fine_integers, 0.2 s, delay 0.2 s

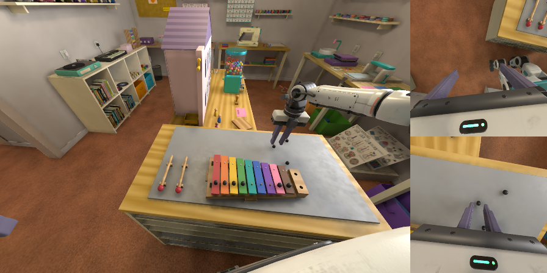R 516 -474 52, -1 0 -100, -34 -94 0, 30. L 293 372 259, 0 0 -100, 0 -100 0, 128. Base. Head -14 44. Camera 150 -20 536, 70 -17 -69, -24 -97 0
51609,-47428,5165,-30940,5403,82,2974,29317,37242,25903,31413,4,6,12800,0,0,0,-2442,7683

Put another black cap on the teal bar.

51735,-47453,3968,-30950,5411,29,2974,29312,37241,25903,31414,3,2,12800,1,-4,0,-2442,7683
